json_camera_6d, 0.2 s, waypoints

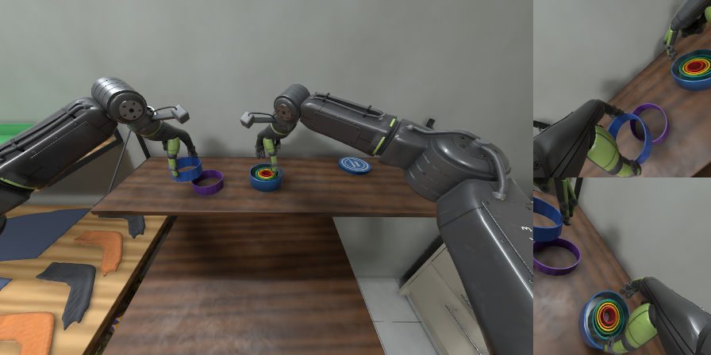R 1 -52 576, 1 82 57, -42 -51 75, 83, tips 15 -2 124, 24 96 125, 6 96 125, -10 40 66, -22 39 59. L -241 -40 525, 1 82 57, -13 57 -81, 85, tips 15 3 124, 23 -99 126, 7 -95 125, -10 -42 56, -22 -42 51. Base. Head 0 35. Camera 1445, 0 -82 -58
{"right": {"position": [0.001, -0.052, 0.576], "rotation": [-0.908, 0.247, -0.339, -0.419, -0.514, 0.748], "gripper": 0.083, "thumb": [0.015, -0.002, 0.124], "index": [0.024, 0.096, 0.125], "middle": [0.006, 0.096, 0.125], "ring": [-0.010, 0.040, 0.066], "little": [-0.022, 0.039, 0.059]}, "left": {"position": [-0.241, -0.040, 0.525], "rotation": [0.992, 0.067, -0.110, -0.129, 0.567, -0.814], "gripper": 0.085, "thumb": [0.015, 0.003, 0.124], "index": [0.023, -0.099, 0.126], "middle": [0.007, -0.095, 0.125], "ring": [-0.010, -0.042, 0.056], "little": [-0.022, -0.042, 0.051]}, "base": [0.000, 0.000, 0.000], "head": [0.001, 0.611]}

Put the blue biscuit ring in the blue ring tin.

{"right": {"position": [0.011, -0.052, 0.573], "rotation": [-0.908, 0.247, -0.339, -0.419, -0.515, 0.748], "gripper": 0.082, "thumb": [0.015, -0.002, 0.125], "index": [0.024, 0.096, 0.125], "middle": [0.006, 0.097, 0.125], "ring": [-0.010, 0.040, 0.066], "little": [-0.021, 0.039, 0.059]}, "left": {"position": [-0.236, -0.041, 0.526], "rotation": [0.990, 0.071, -0.118, -0.138, 0.565, -0.813], "gripper": 0.071, "thumb": [0.015, -0.007, 0.126], "index": [0.024, -0.100, 0.126], "middle": [0.007, -0.090, 0.125], "ring": [-0.010, -0.042, 0.057], "little": [-0.022, -0.042, 0.051]}, "base": [0.000, 0.000, 0.000], "head": [0.001, 0.613]}
